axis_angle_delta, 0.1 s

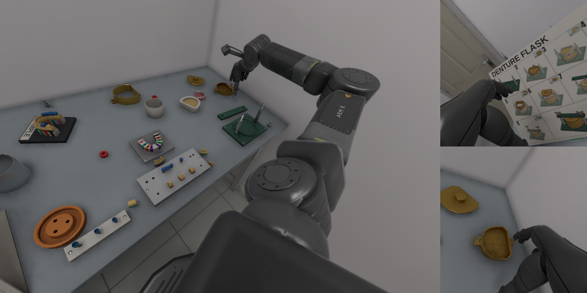R 387 -747 823, -1 0 -100, 56 -83 0, 96, tips 15 -12 123, 23 106 124, 6 106 125, -10 40 66, -22 39 60. L 397 361 970, 34 0 -94, -94 0 -34, 96, tips 15 12 123, 21 -106 124, 4 -106 125, -13 -107 122, -28 -104 102. Base. Head -60 43. Camera 153 -73 1201, 19 -63 -75, -84 -50 21

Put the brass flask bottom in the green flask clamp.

right position: 2.1 -0.8 0.1; rotation: 0.10 -0.07 -0.99 0.5; thumb: 0.0 0.0 0.0; index: 0.0 0.0 0.0; middle: 0.0 0.0 0.0; ring: 0.0 0.0 0.0; little: 0.0 0.0 0.0
left position: 0.0 0.0 0.0; rotation: -0.88 0.47 -0.05 0.1
base: 0.0 0.0 0.0
